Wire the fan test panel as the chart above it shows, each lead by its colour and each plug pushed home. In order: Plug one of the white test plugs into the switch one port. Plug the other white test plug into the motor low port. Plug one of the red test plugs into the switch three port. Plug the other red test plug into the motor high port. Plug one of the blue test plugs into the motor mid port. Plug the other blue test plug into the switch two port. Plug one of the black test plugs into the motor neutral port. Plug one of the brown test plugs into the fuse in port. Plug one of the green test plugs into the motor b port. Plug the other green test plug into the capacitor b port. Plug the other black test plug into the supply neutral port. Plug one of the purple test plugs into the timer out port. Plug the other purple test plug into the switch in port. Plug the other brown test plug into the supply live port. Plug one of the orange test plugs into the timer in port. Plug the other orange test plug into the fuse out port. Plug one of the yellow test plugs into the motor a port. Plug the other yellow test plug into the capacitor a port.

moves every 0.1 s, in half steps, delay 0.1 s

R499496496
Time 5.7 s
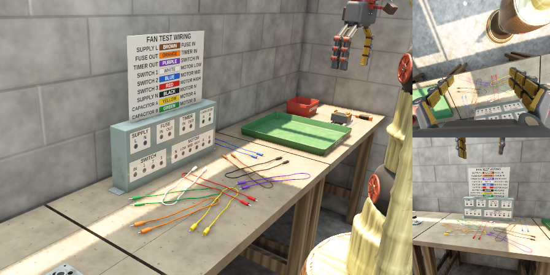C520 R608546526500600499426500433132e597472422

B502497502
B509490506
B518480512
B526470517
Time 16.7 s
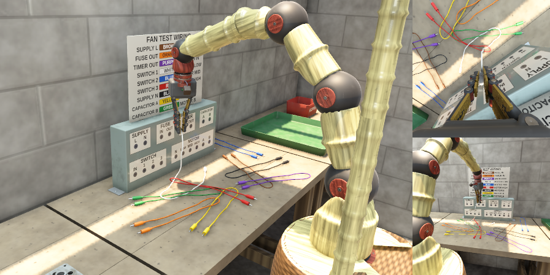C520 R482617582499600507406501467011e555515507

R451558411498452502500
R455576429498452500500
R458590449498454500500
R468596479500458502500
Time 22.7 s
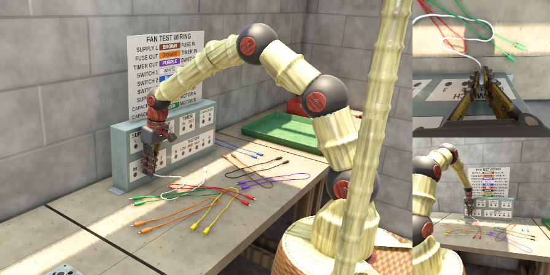C520 R457654569488599508442500418011e537530510

hold
R497494505503500504523
hold
hold
hold
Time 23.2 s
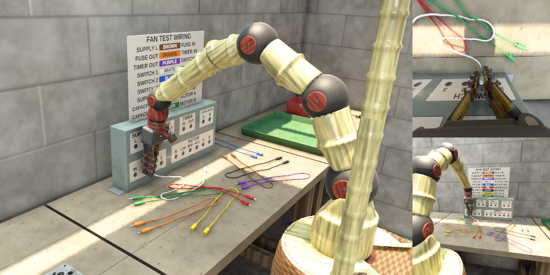C520 R457654569487599509442500418011e538529510

hold
hold
R506496497
hold
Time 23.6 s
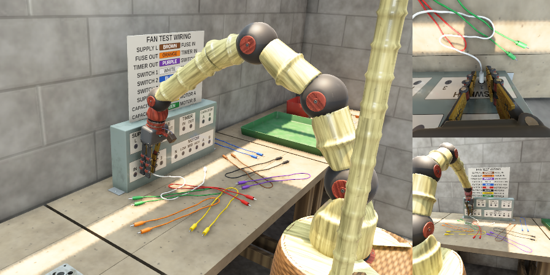C520 R456654570486599510442500418030e538529510

R504492499
R508478497
R513460496500502500500
R531450494500510500500
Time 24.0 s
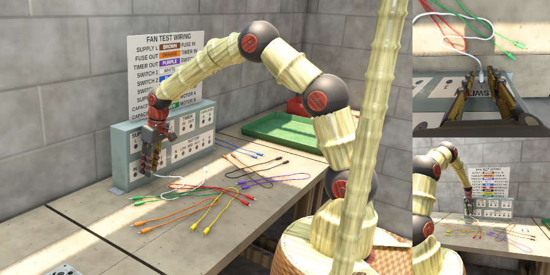C520 R457651569486598510442500418034e539528509

R553452500498518498500
R574470527495532497500
R588486557495544495500
R598500578495552495500
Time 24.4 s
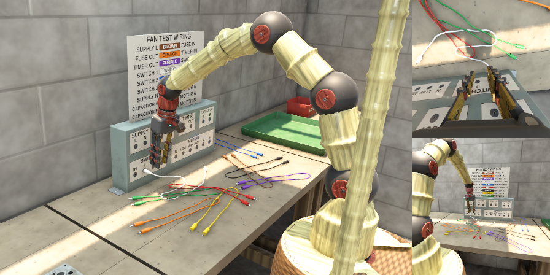C520 R466643571488599511432500426034e546522507

R601502585495556495500
R603500585493556495500
R601500583493556497500
R594500580493554497500
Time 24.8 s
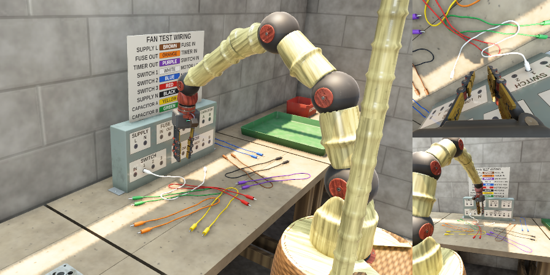C520 R488644589496600509408500461034e552522514

R587504574495548497500
R572508562496540499500
R560516548498532498500
R538522532500522498500
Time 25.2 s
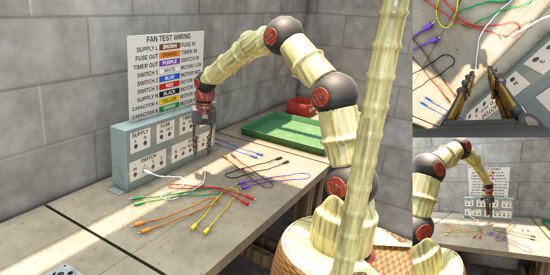C520 R505646604499600505400499493034e557525523

R521528514500510498500
R506520501
R500504498502500500500
hold
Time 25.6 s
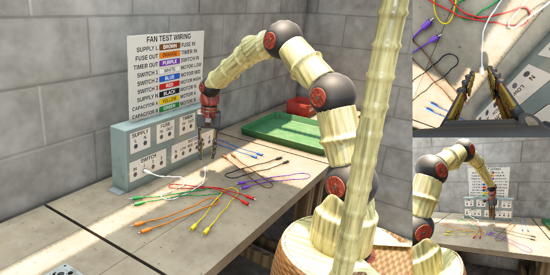C520 R509651607500600505400500500034e558528527

hold
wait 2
R499496496
hold
R499496494
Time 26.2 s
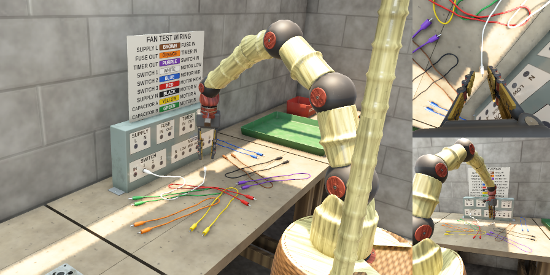C520 R508651607500600505400500500034e558528527

R499496496
hold
hold
R502512498500500500492
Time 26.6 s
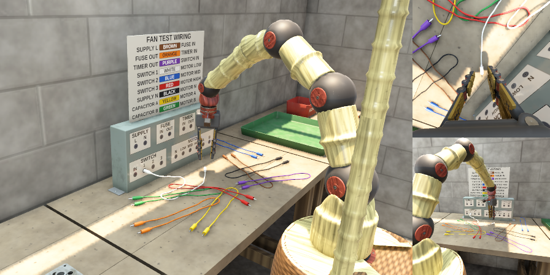C520 R508651607500600505400500500034e558528527

R500530498
R500546498
R500550498
R500548498
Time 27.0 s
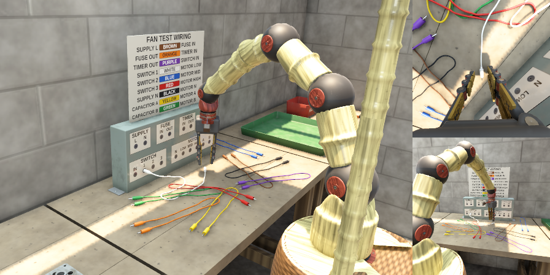C520 R508658607501600505400501500033e556530529

R499540496
R500530498
R500520498
R502508498
